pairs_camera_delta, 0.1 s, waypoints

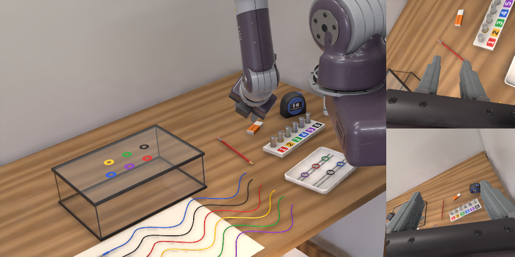R 447 -299 1459, -65 6 76, 76 -1 65, 94. L 130 -43 1502, -3 28 96, 82 56 -14, 34. Camera 864, -7 -88 -48

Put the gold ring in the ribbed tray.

R: position x=+2 y=+0 z=+0 rotation rx=+0.1 ry=-0.1 rz=+0.0 | L: position x=+42 y=-4 z=+72 rotation rx=-21.7 ry=+1.4 rz=+9.6
